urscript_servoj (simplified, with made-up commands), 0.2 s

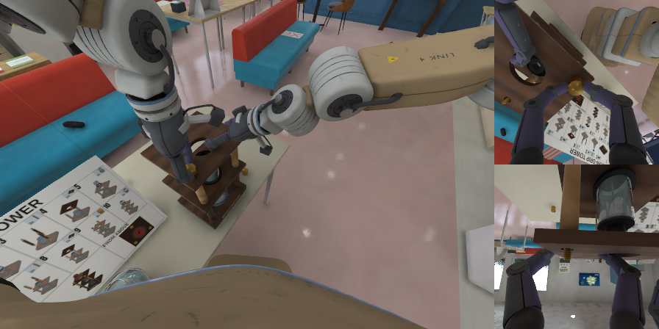R joints 106 9 -106 104 -30 -19 32, 431 105 308, 39 69 -62, -87 49 0, 62, tips 0 -40 146, 0 38 146. L joints 148 14 -120 125 -47 37 -144, 288 140 339, 0 0 -100, -96 -27 0, 21, tips 0 18 145, 0 -20 146. Torso joints 495. Base. Head 4 54. Camera 94 5 635, 58 4 -81, 7 -100 0
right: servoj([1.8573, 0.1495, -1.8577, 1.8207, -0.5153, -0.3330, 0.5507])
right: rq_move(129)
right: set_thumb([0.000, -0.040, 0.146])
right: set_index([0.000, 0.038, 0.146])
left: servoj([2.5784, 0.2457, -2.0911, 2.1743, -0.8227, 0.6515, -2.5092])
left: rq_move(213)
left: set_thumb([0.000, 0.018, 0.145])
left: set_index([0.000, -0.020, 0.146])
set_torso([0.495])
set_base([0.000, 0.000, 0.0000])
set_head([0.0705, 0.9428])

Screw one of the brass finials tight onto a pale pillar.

right: servoj([1.8581, 0.1503, -1.8571, 1.8233, -0.5160, -0.3337, 0.5522])
right: rq_move(159)
right: set_thumb([0.000, -0.016, 0.141])
right: set_index([0.000, 0.002, 0.136])
left: servoj([2.5816, 0.2492, -2.0889, 2.1777, -0.8230, 0.6553, -2.5189])
left: rq_move(244)
left: set_thumb([0.000, -0.002, 0.136])
left: set_index([0.000, 0.012, 0.130])
set_head([0.0699, 0.9417])
